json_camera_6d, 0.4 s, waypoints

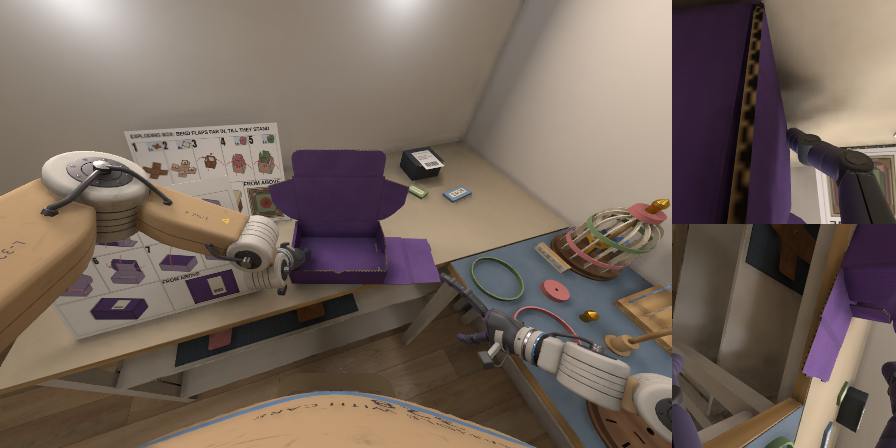R 281 204 548, -44 -9 89, -36 -90 -26, 126, tips 0 -91 136, 0 91 136. L -117 76 656, 6 -6 100, -100 -3 5, 3, tips 0 8 144, 0 -12 145. Base. Head 0 49. Camera 1364, 0 -66 -75
{"right": {"position": [0.281, 0.204, 0.548], "rotation": [-0.825, 0.434, -0.361, -0.356, -0.897, -0.264], "gripper": 0.126, "thumb": [0.000, -0.091, 0.136], "index": [0.000, 0.091, 0.136]}, "left": {"position": [-0.117, 0.076, 0.656], "rotation": [-0.031, 0.998, 0.057, -0.998, -0.035, 0.054], "gripper": 0.003, "thumb": [0.000, 0.008, 0.144], "index": [0.000, -0.012, 0.145]}, "base": [0.000, 0.000, 0.000], "head": [0.000, 0.851]}

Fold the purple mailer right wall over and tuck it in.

{"right": {"position": [0.274, 0.268, 0.647], "rotation": [-0.960, 0.213, -0.179, -0.105, -0.873, -0.475], "gripper": 0.126, "thumb": [0.000, -0.091, 0.136], "index": [0.000, 0.090, 0.136]}, "left": {"position": [-0.117, 0.078, 0.658], "rotation": [-0.033, 0.998, 0.058, -0.998, -0.036, 0.053], "gripper": 0.000, "thumb": [0.000, -0.012, 0.133], "index": [0.000, 0.019, 0.127]}, "base": [0.000, 0.000, 0.000], "head": [0.001, 0.850]}
